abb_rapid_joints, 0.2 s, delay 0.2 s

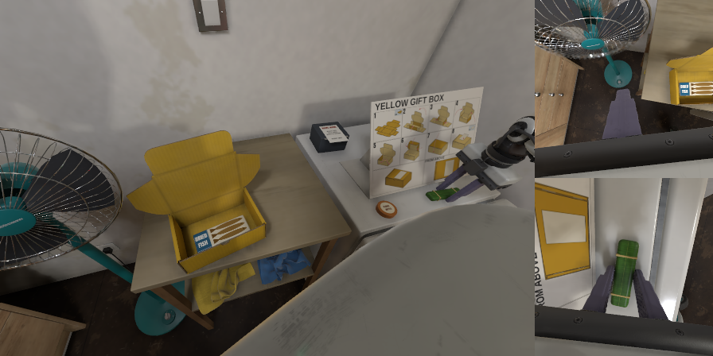R joints 125 120 -116 69 -104 82 -114, 163 -767 867, 13 -6 -99, -91 39 -14, 35. L joints 142 49 -110 114 -71 86 -119, 442 210 1195, 37 0 -93, 0 -100 0, 0. Torso joints 397. Base. Head -33 46. Camera 137 -44 1368, 58 -38 -72, -55 -84 0
T_ROB_R: MoveAbsJ [125.3,120.1,-115.7,68.6,-104.5,81.6,-114.5], vmax, fine, tool0;
T_ROB_R: g_MoveTo 34.9;
T_ROB_L: MoveAbsJ [142.1,48.9,-109.8,113.9,-70.8,85.6,-119.2], vmax, fine, tool0;
T_ROB_L: g_MoveTo 0.0;
Set_torso [397.4];
Set_base [0.0,0.0,0.0];
Set_head [-33.3,45.8];

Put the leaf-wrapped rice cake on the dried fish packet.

T_ROB_R: MoveAbsJ [122.3,119.7,-108.9,71.2,-104.6,86.6,-113.2], vmax, fine, tool0;
T_ROB_R: g_MoveTo 32.5;
T_ROB_L: MoveAbsJ [142.2,49.1,-109.8,114.0,-70.8,85.7,-119.3], vmax, fine, tool0;
T_ROB_L: g_MoveTo 0.4;
Set_head [-33.4,45.8];
